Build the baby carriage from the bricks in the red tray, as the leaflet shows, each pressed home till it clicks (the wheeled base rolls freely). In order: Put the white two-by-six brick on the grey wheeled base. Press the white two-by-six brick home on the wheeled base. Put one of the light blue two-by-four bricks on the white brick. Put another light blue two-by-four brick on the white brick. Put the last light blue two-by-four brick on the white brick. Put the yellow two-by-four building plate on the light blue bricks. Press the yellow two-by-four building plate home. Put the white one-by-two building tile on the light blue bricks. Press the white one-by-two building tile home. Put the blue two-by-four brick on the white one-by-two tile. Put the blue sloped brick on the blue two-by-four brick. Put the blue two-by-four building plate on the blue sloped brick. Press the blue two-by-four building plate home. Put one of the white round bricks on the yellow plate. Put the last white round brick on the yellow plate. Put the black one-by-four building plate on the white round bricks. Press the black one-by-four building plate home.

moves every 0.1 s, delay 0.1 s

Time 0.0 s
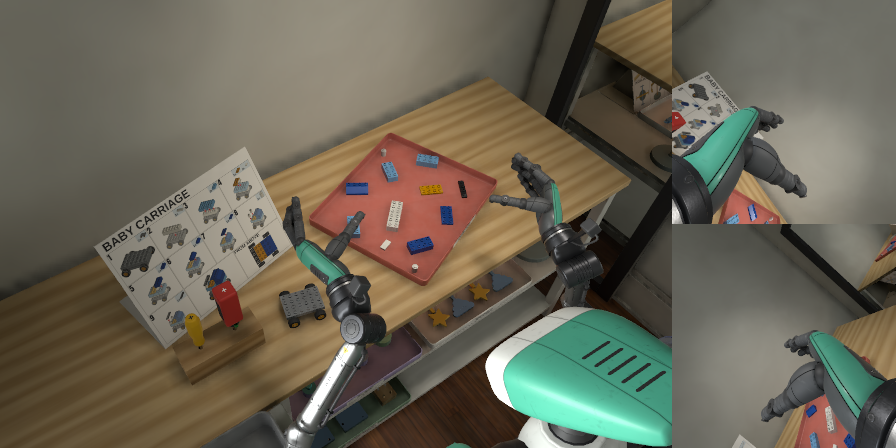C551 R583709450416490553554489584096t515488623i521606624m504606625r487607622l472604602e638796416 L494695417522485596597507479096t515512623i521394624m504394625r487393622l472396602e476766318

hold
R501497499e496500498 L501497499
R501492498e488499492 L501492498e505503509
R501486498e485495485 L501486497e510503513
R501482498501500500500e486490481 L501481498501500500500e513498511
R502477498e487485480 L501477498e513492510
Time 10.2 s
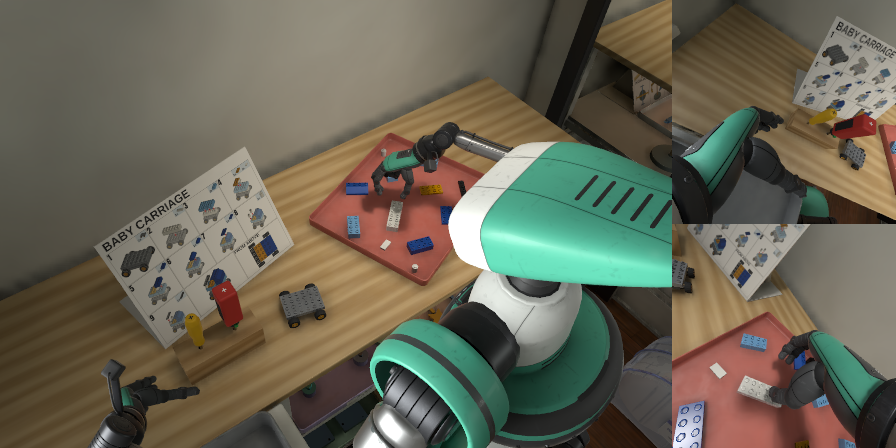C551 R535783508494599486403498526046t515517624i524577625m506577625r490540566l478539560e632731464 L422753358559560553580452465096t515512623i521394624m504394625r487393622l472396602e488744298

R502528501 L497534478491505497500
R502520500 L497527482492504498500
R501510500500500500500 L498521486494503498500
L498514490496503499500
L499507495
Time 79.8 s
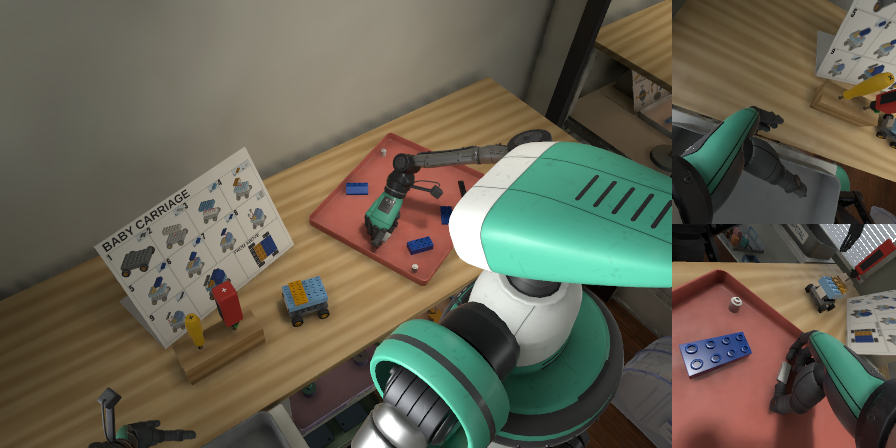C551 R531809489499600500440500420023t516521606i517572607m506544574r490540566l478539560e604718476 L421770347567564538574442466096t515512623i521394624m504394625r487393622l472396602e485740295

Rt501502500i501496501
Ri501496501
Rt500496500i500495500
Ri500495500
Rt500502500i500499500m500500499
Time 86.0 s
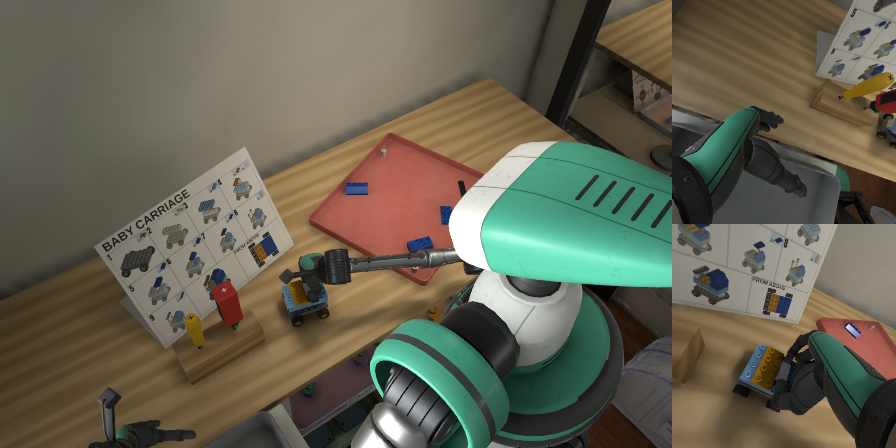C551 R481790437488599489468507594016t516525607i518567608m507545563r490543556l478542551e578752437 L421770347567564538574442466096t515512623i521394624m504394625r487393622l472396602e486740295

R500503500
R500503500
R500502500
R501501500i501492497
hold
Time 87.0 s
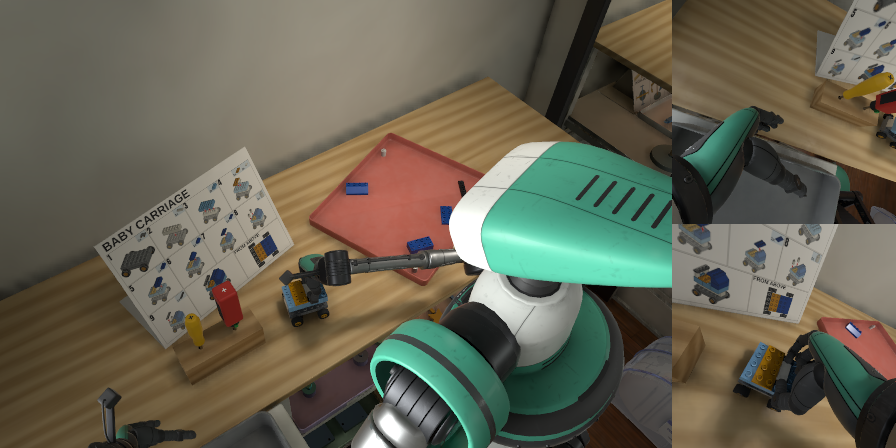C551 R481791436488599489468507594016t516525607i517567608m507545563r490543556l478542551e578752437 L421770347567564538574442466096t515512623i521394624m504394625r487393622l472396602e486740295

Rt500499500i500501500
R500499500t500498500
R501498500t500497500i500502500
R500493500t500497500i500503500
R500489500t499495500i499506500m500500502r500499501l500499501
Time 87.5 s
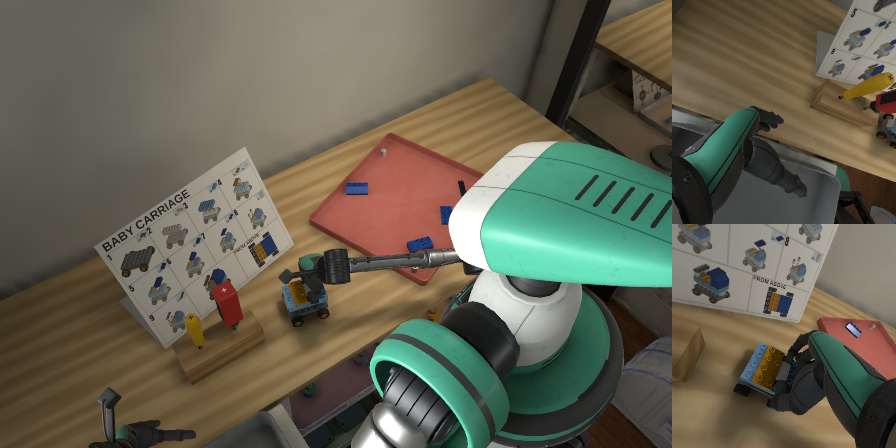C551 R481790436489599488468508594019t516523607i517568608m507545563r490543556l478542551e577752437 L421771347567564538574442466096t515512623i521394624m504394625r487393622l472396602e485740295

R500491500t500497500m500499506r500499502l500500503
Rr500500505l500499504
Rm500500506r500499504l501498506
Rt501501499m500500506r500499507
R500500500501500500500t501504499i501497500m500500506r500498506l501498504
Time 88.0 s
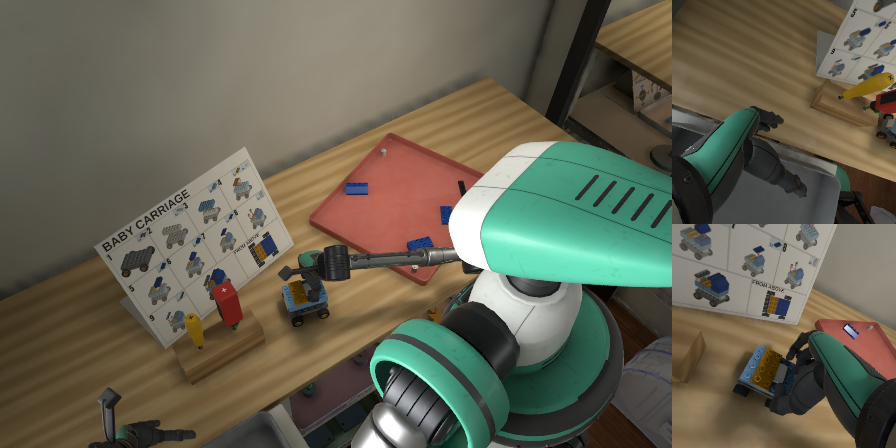C551 R481787436489599488468508594025t516519607i516574608m507544570r490541561l478540556e577752437 L421770347567564538574442466096t515512623i521394624m504394625r487393622l472396602e485740295

R500499499504500497500t501509499i501491500
R500499499506499494500t501511500i502488500r500500502
R500500499507499492500t500510500i500495500
R499500499507499492500t500506500i500495500
R500499499505499495500t499495499i500498499m500500499
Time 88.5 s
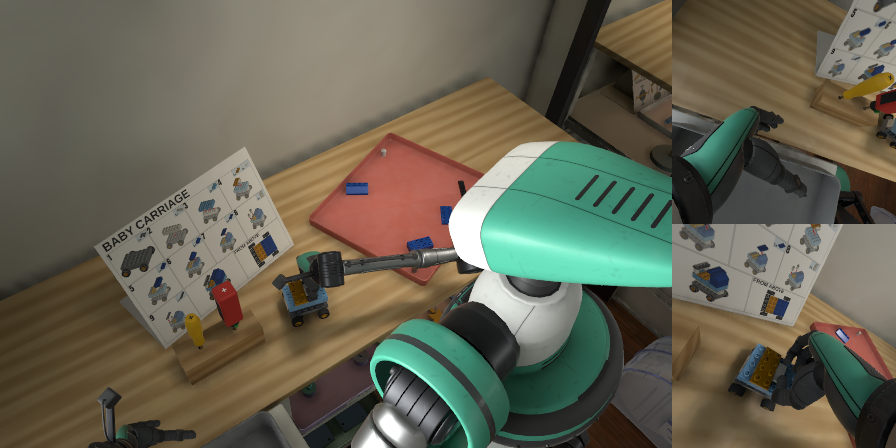C551 R481787436498600497467502594008t517531606i518564608m507544575r490540566l478539559e573750436 L421770347567564538574442466096t515512623i521394624m504394625r487393622l472396602e485740295

R500499499t500494500i500498500
Rt500499500i500498500
hold
Rt500504500i500499500m500500501
Rt500501499i500498499
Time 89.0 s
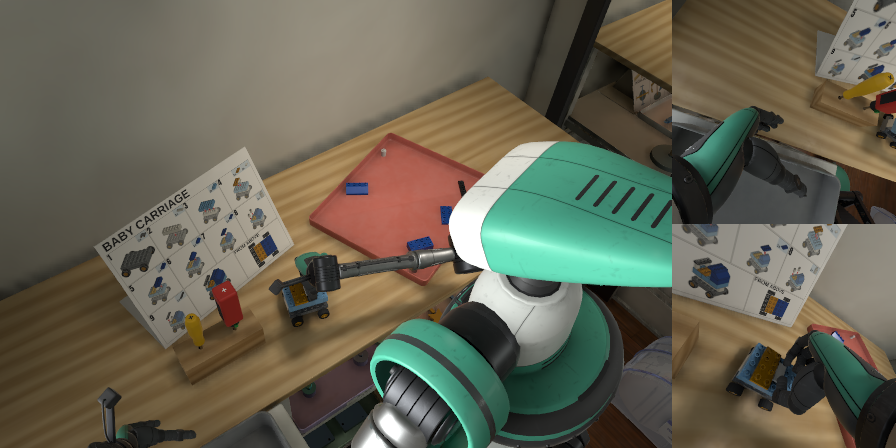C551 R481787436500600500467500594008t517530606i518561608m507544574r490540566l479539559e571749436 L421770347567564538574442466096t515512623i521394624m504394625r487393622l472396602e485740295

Rt501504498i501496498m500500499r500500499l500500499
Rt500501500i500499500m499500500r500500501l501500500
R501501500t501503499i501498499m500500499r500500499
R501504501t500500501i499502501m500500501r500500501
R500507502
R500508501i499502501
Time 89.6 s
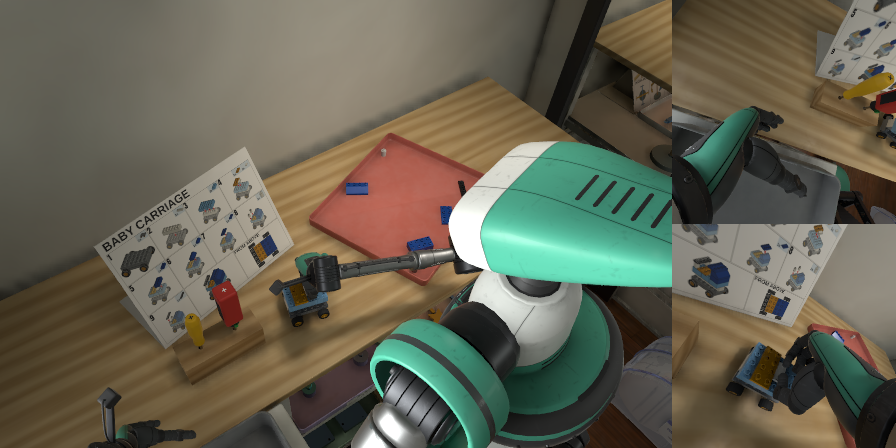C551 R481788436500600500467500594003t518533605i519559607m506543574r490540566l479539559e571749436 L421770347567564538574442466096t515512623i521394624m504394625r487393622l472396602e485740295

R500507500
R500506500
R501507500t500500501e500500502
R501507500i500501501
R501507500
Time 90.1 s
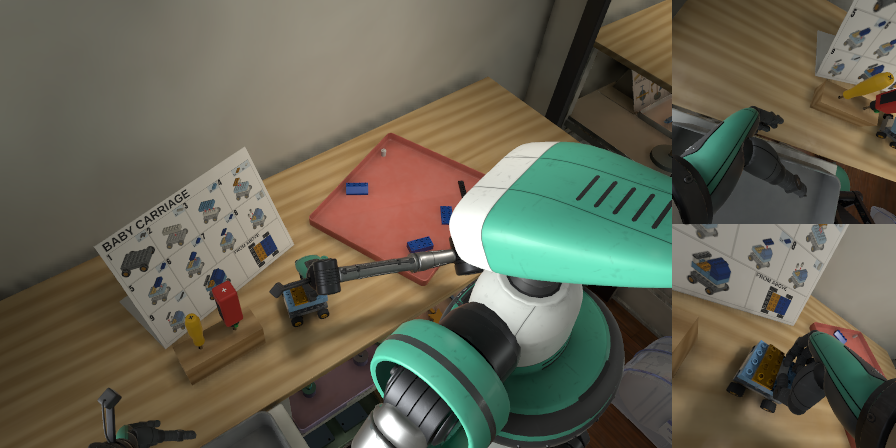C551 R481791437500600500467500594005t518533606i518560607m507543574r490540566l479539559e572750436 L421770347567564538574442466096t515512623i521394624m504394625r487393622l472396602e485740295

hold
hold
R501504500i499502502
R501501500t499500502
R501498500
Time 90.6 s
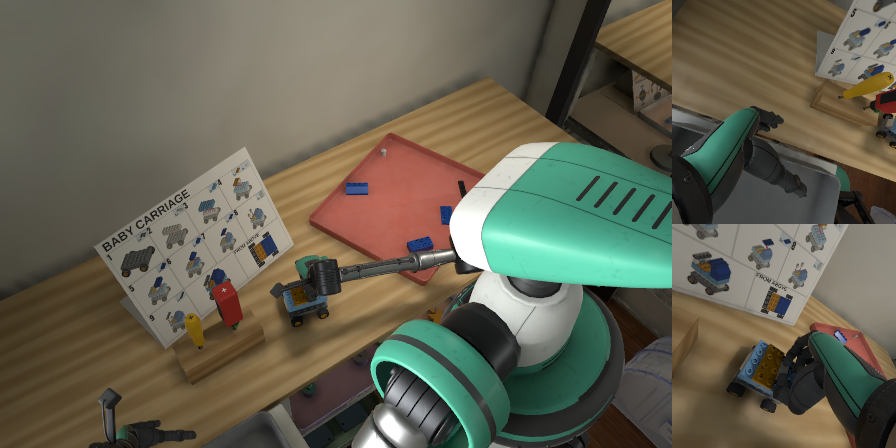C551 R481791437500600500467500594004t518533606i518561607m507543574r490540566l479539559e572750436 L421770347567564538574442466096t515512623i521394624m504394625r487393622l472396602e485740295

R501495500i499502503
R500489500t500499501
R500483500t500500499i500499499
R500478500t501500499
R501476500
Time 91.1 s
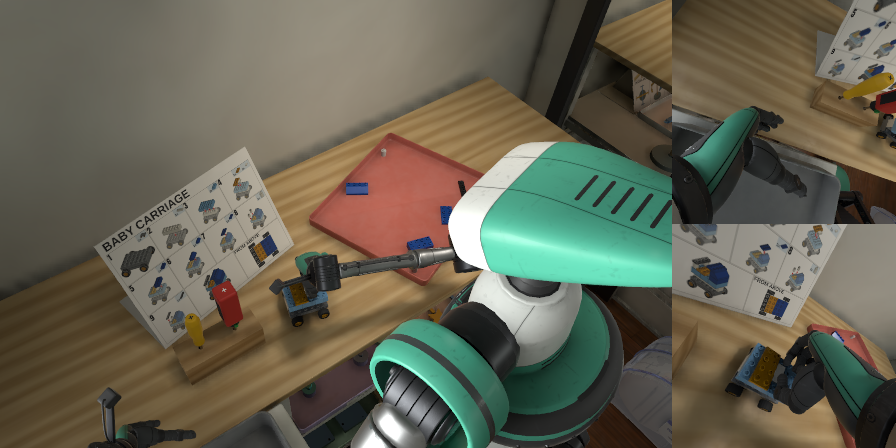C551 R481786437500600500467500594006t517533607i517563610m507543574r490540566l479539559e571749437 L421770347567564538574442466096t515512623i521394624m504394625r487393622l472396602e485740295

R500483500
R500494500
hold
hold
Rt500499501i500501502m500500501
Rt500492509i498510511m499501511
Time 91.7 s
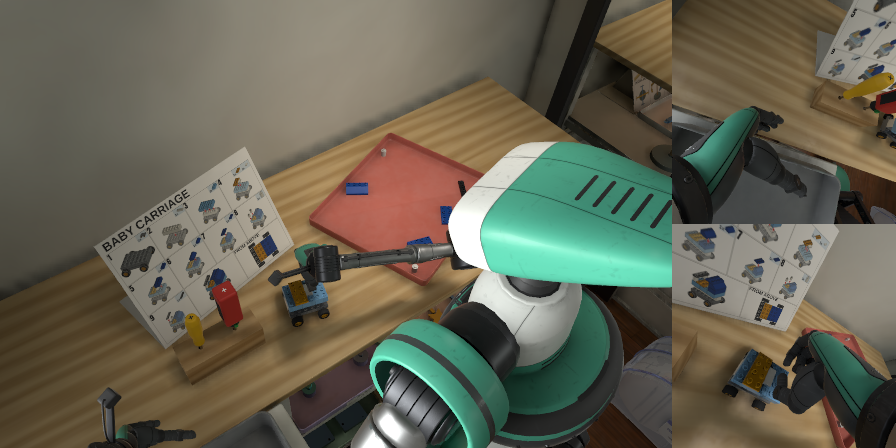C551 R481780437500600500467500594005t518533606i518561608m507543574r490540566l479539559e570748437 L421770347567564538574442466096t515512623i521394624m504394625r487393622l472396602e485740295

Rt500479516i499525517m498509531
Rt501463516i502537514m497537547
Rt500465509i506532505m500554539
Rt499478502i506516500m502548520
Rt497490498i505507498
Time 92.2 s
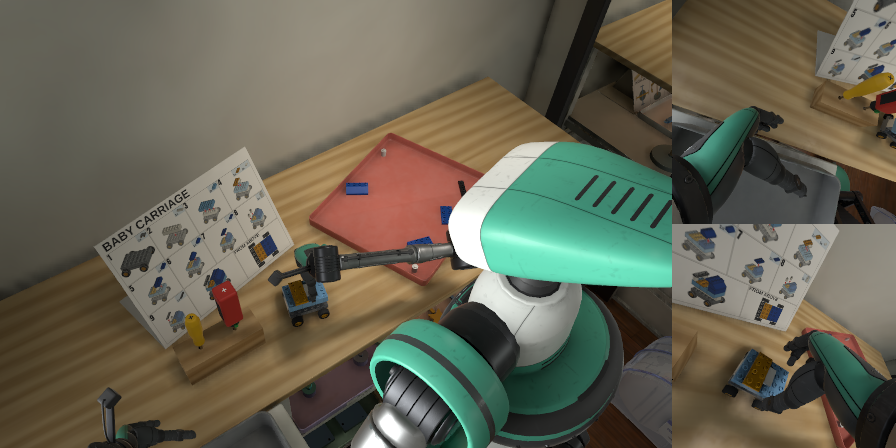C551 R481780437500600500467500594084t518495625i520602625m504584625r490540566l479539559e570748437 L421770347567564538574442466096t515512623i521394624m504394625r487393622l472396602e485740295

Rt497496499m501515500
Rt498497499m500508499
Rt499501500i500498500m500501499
R503497508500498502500t500510501i500492501m500492499
R509494520501495506500t500511501i500492501m500490500
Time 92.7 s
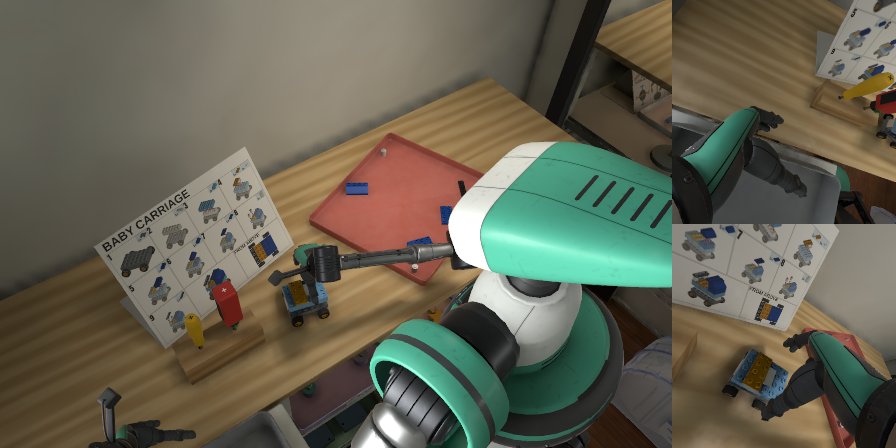C551 R481780437500600500466500594096t515490624i524604625m506603625r490540566l479539559e570748437 L421771347567564538574442466096t515512623i521394624m504394625r487393622l472396602e485740295

R516494530504490511500t500507500i500493500m500494500e541504530
R523496535507484515500t500502500i500498500e559503536
R529498535510480515500t500507501i500494501m500496500r500500498l500500499e570497537
R534499534512478511500t500501500i500498500m500499500r500500499l500500501
R537500533513476505500r500501500
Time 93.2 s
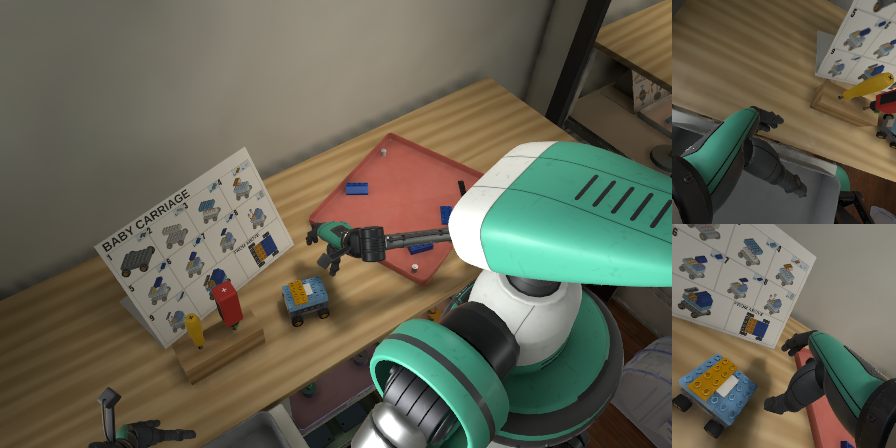C551 R492777454477597509445480581078t515502625i524594626m506594625r490540565l479539559e594749452 L421770347567564538574442466096t515512623i521394624m504394625r487393622l472396602e485740295

R539501532512475500500r500500501l500500501
R541502531511474496500t500498500i500501500
R543503530510474493500
R544504527508474492500e548447517
R545505524507474491500e541445512
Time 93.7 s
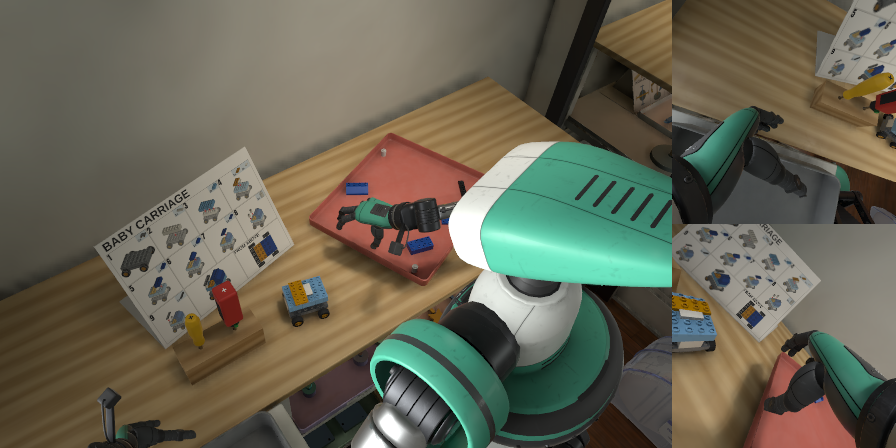C551 R514778470475595517414470541081t515499624i523594625m506594625r490540566l479539560e628731466 L421770347567564538574442466096t515512623i521394624m504394625r487393622l472396602e485740295

R541506520504477491500e531452507
R534507516499480492500e519462504
R528506513496483492500e512470503
R525505512495485492500
R522506509493486492500
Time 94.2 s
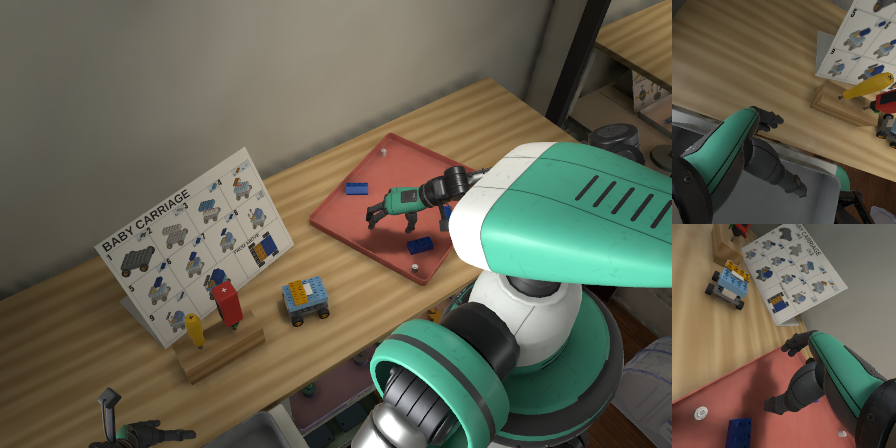C551 R533781479483598511402483504081t515499624i523594625m506594625r490540566l479539560e643708469 L421771347567564538574442466096t515512623i521394624m504394625r487393622l472396602e485740295

R519506507491487492500
R520508506489487492500
R523511505485485490500e494510501
R525515504482484490500
R523520501483486491500
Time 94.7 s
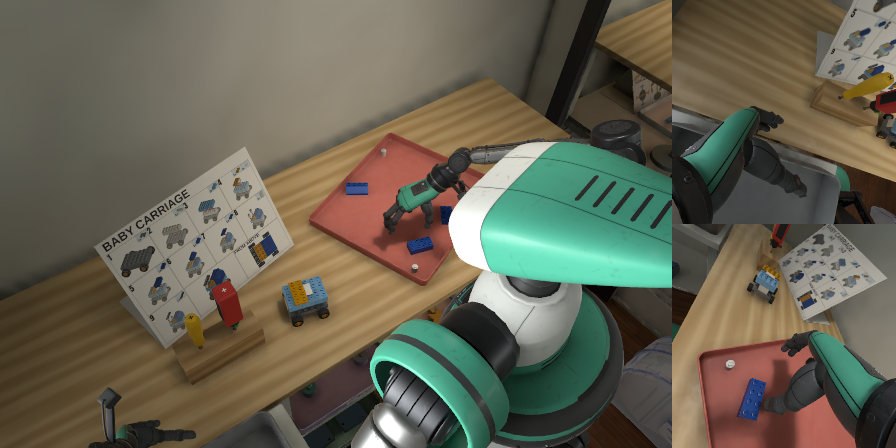C551 R546786482499599488402497481081t515499624i523594625m506594625r490540566l479539560e643706470 L421770347567564538574442466096t515512623i521394624m504394625r487393622l472396602e485740295

R518522500488491494500
R511522498493496496500
R506518498
R502510499
hold
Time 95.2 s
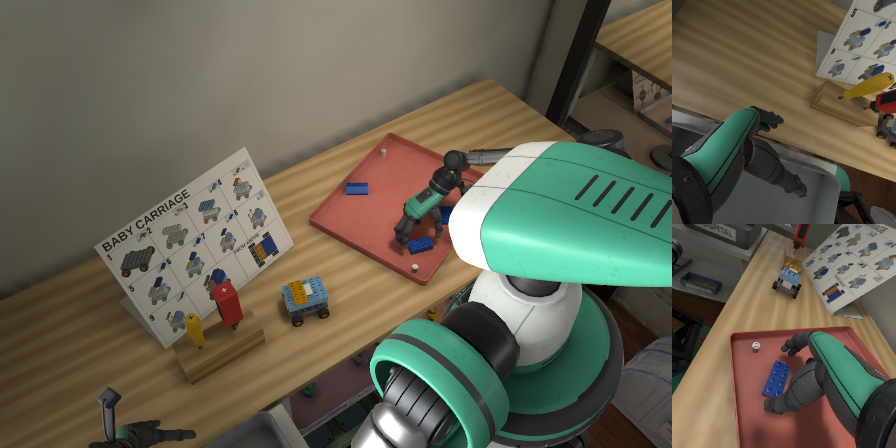C551 R553797481508596473405500470081t515499624i523594625m506594625r490540566l479539560e638713471 L421770347567564538574442466096t515512623i521394624m504394625r487393622l472396602e485740295

hold
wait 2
R501506501t500503500i500496500m500496500
R501512501t500505500i500495500m500495500
R500513501i500495500m500495500
R500509501t500504500i500495500m500495500
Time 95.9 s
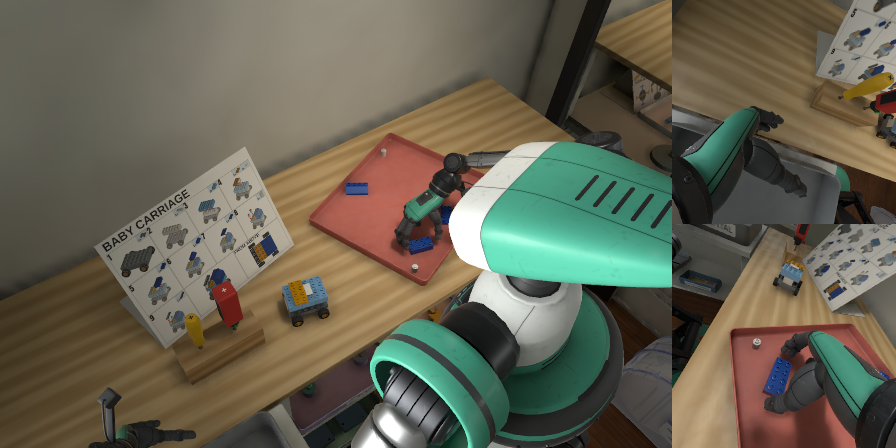C551 R554799481509596473404500470075t515502625i523591625m506592625r490540566l479539560e637714471 L421770347567564538574442466096t515512623i521394624m504394625r487393622l472396602e485740295

R500505500t500504500i500495500m500495500
Rt500504500i500495500m500495500
R500501500t500504500i500495500m500495500
R500501500t500504500i500495500m500495500
Rt499500500i500499500m500495500
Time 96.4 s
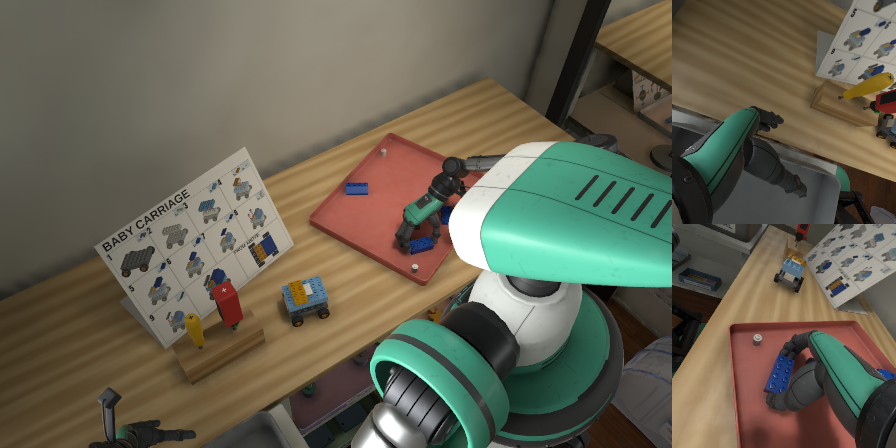C551 R554802481509596473404500470063t515507624i523584625m506584625r490540566l479539560e636716471 L421770347567564538574442466096t515512623i521394624m504394625r487393622l472396602e485740295

Rt500515499i500493500m500493499r500500499l500501499
Rt502533495i499485499m500486497r500500497l501500497
Rt503547488i498478496m500480494
Rt503545488r500500497l501500497
Rt504546487i498476495m499477494r500500497l501500497
hold
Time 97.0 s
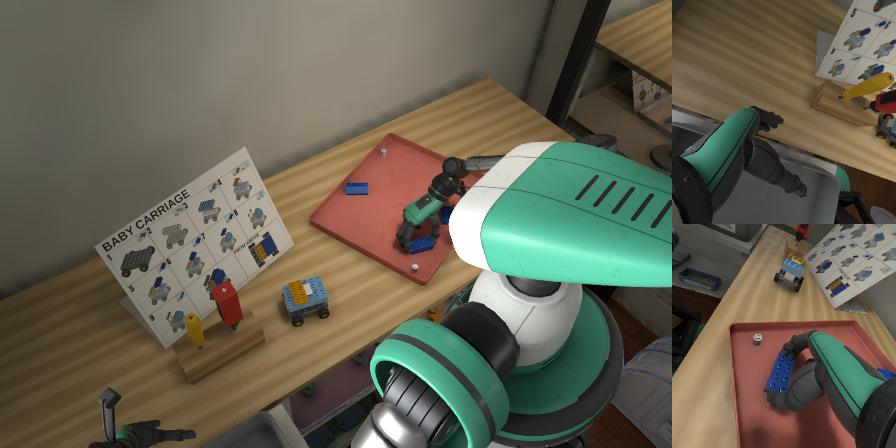C551 R554802481508596473404500470058t515510624i523582625m507582625r490540563l479539557e636716471 L421770347567564538574442466096t515512623i521394624m504394625r487393622l472396602e485740295

Rr500500497l500500498
R500498500r500500497l500500498
R499489499
R496478497502500501500r500501497l500501498
R490471492507504504500
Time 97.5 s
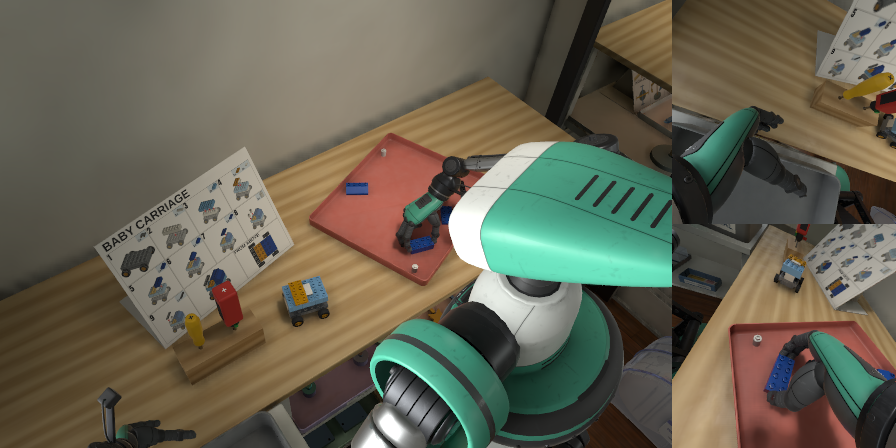C551 R553801481509596473404500470057t515510625i523582625m506582625r490540559l479539554e636715471 L421770347567564538574442466096t515512623i521394624m504394625r487393622l472396602e485740295

R485470488513510507500
R484477485515513509500
R485484485514513509500r499501499l500501499
R485489487512513509500
R485491488509512508500
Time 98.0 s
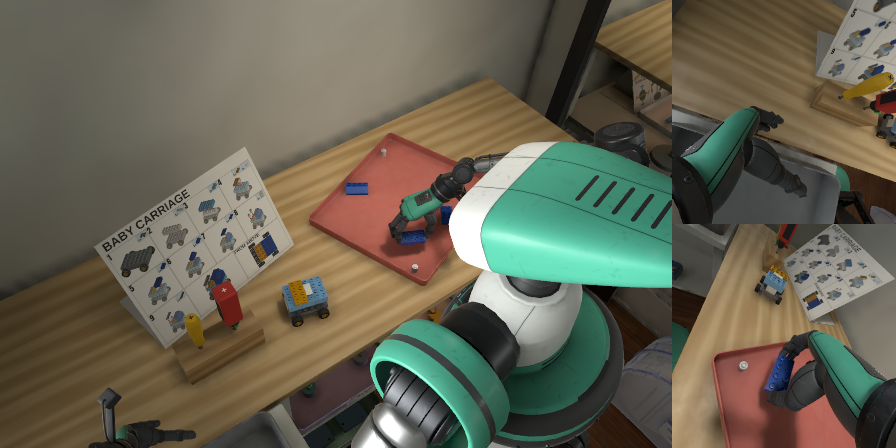C551 R546788476495600494401494486057t516510625i523582625m506582625r490541557l479540552e646705468 L421770347567564538574442466096t515512623i521394624m504394625r487393622l472396602e485740295

R486494488507512507500r500502499l500501499
R485495489506512507500
R483494488506513507500
R476493483503518508500
R466492478500525509500
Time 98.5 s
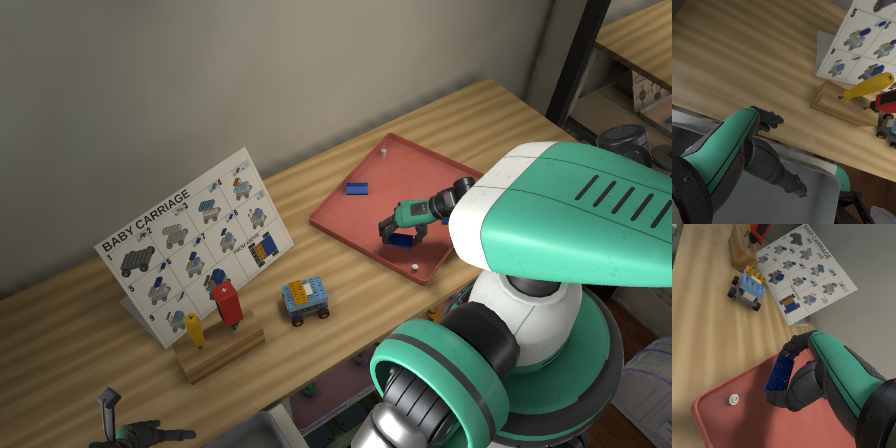C551 R537784470483598511402482506057t516510625i523582625m506582625r490543556l478542551e647707467 L421770347567564538574442466096t515512623i521394624m504394625r487393622l472396602e485740295

R461491476496528509500
R460492475493529509500
R460495475491529507500
R460497474490528506500
R460498474488527504500
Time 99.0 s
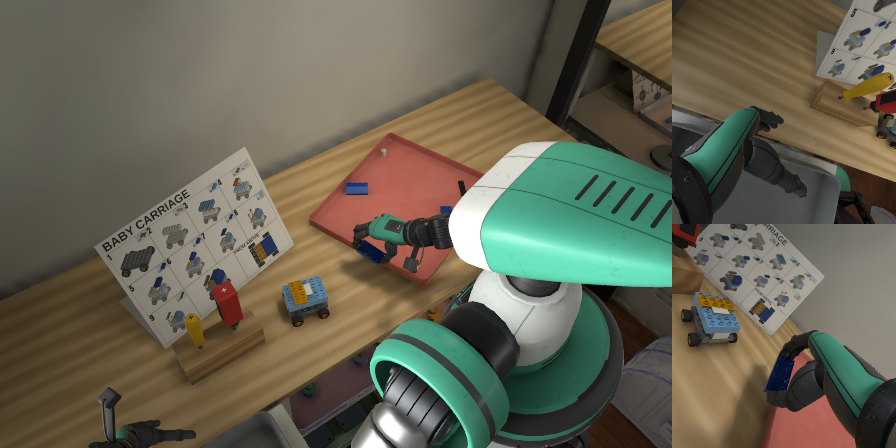C551 R517781457474596512420472553057t516510625i523582625m506582625r490543556l478542551e631734462 L421770347567564538574442466096t515512623i521394624m504394625r487393622l472396602e485740295

R460499476485525503500
R462501477483523501500
R465502478483521499500
R471502482486518498500e454511476
R478503486490513498500
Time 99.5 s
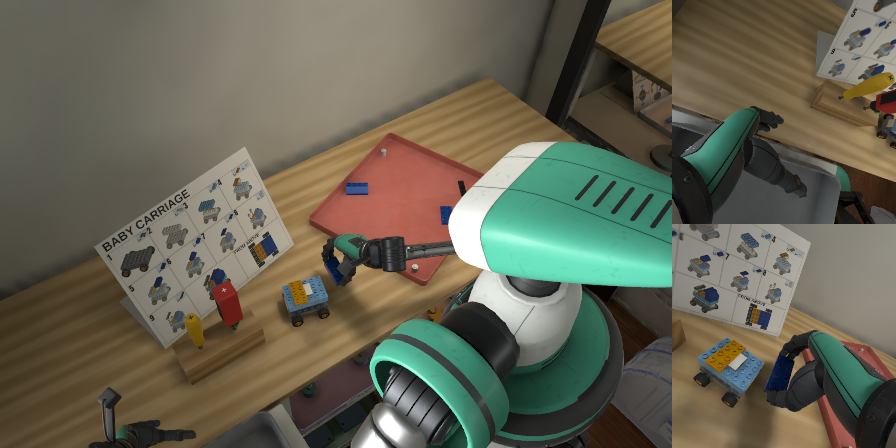C551 R496781444473596498454489588057t516510625i523582625m506582625r490543556l478542551e602754446 L421771347567564538574442466096t515512623i521394624m504394625r487393622l472396602e486740295

R485504490494508499500
R491505494497504500500
R496503497499501500500
hold
hold
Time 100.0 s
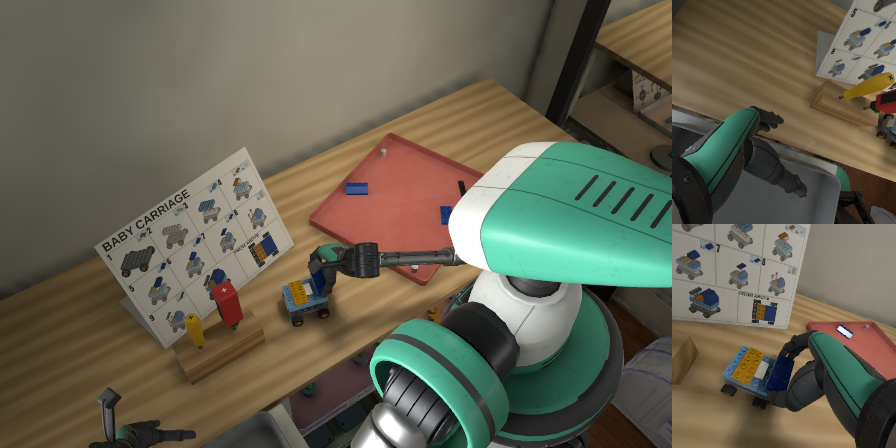C551 R488783439474596491467500594057t516510625i523582625m506582625r490543556l478542551e590756440 L421771347567564538574442466096t515512623i521394624m504394625r487393622l472396602e486740295

hold
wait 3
R498501500
R496502501
R496502500
R497501500500500499500
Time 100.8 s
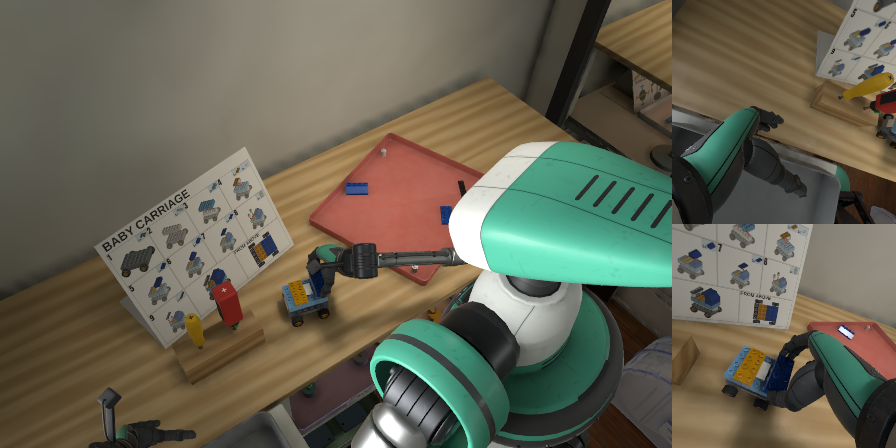C551 R487783439474596491467500594057t516510625i523582625m506582625r490543556l478542551e590756439 L421770347567564538574442466096t515512623i521394624m504394625r487393622l472396602e485740295

R498501500
R499502500
R500502500
R500502500
R500502500
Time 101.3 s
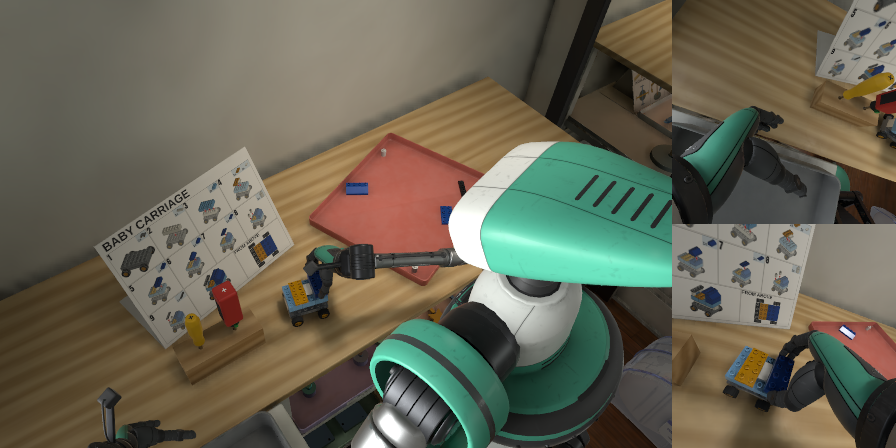C551 R486784439475596491467500594057t516510625i523582625m506582625r490543556l478542551e589755439 L421770347567564538574442466096t515512623i521394624m504394625r487393622l472396602e485740295

R500502500
R500504500
R500506500
R501510500
R501513500
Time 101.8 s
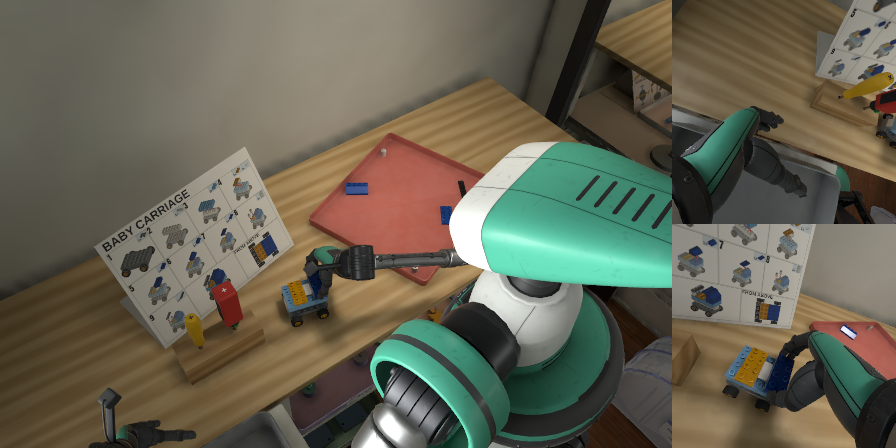C551 R486785439474596491466500594057t516510625i523582625m506582625r490543556l478542551e589756439 L421770347567564538574442466096t515512623i521394624m504394625r487393622l472396602e485740295

R501515500
R501517500
hold
hold
hold
